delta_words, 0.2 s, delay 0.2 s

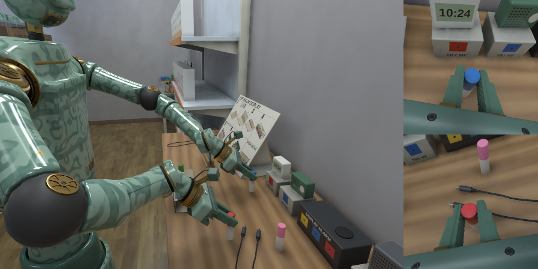R 75 426 534, 77 63 9, 11 1 -99, 19. L 179 428 771, 79 61 -6, -8 0 -100, 19. Base. Camera 506, 0 33 94, 100 1 0

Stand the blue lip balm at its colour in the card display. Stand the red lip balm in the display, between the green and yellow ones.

R left 19 up 71 away 37 tipaway 0 close 4 L left 59 up 47 away 39 ccw 3 close 4 B500500500
